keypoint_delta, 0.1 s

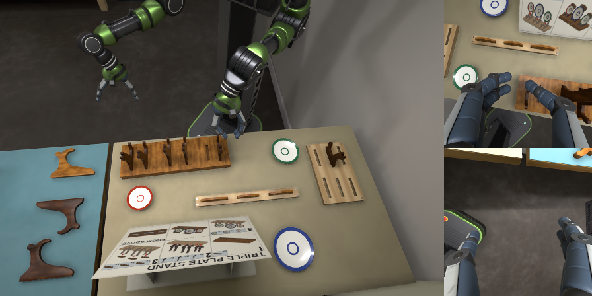R -410 820 655, -18 94 -28, -96 -23 -17, 126, tips 0 -75 146, 12 74 147, -12 74 147. L 57 694 410, 18 88 -44, -98 10 -19, 22, tips 0 20 145, 12 -19 146, -12 -19 147. Base. Camera 1759, 3 89 46, 100 -4 0

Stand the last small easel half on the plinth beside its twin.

R500500500500500500500500500 L566468501506497499497498497t500500500i500500500m500501500 B500500500
